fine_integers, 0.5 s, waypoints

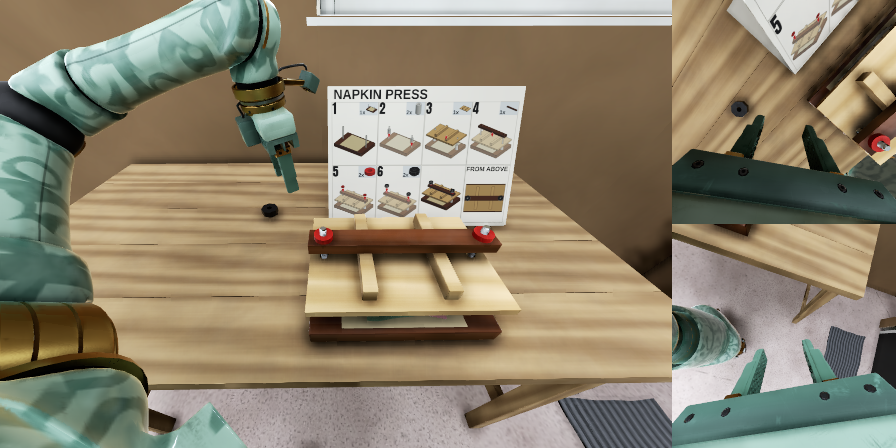R 363 -341 148, 34 25 -91, 87 -45 20, 50. L 483 331 153, 12 -3 -99, -46 -89 -2, 54. Base. Head 34 41. Camera 233 47 359, 62 43 -66, 57 -82 0
36306,-34080,14830,-25599,-16361,-6696,5015,48253,33069,15277,30422,-7357,1893,5385,0,0,0,6012,7200

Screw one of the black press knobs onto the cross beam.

36310,-34057,14834,-25606,-16367,-6688,5015,49792,42161,8655,31035,-4818,334,5385,4,3,-3,5983,7206
